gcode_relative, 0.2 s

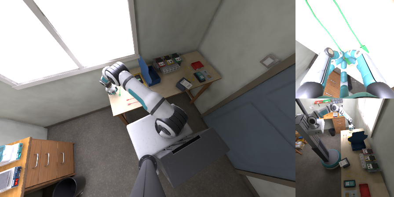R 676 243 887, 13 -5 -99, -92 36 -14, 16, tips 0 -14 145, 12 -4 143, 13 12 145, -12 12 145, -12 -4 143. Base. Camera 1 161 1824, 41 -21 -89, -44 -90 0

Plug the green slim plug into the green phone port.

G91 G1 X-0.6 Y0.3 Z6.7 A0.0 B0.0 C0.0 S1.1
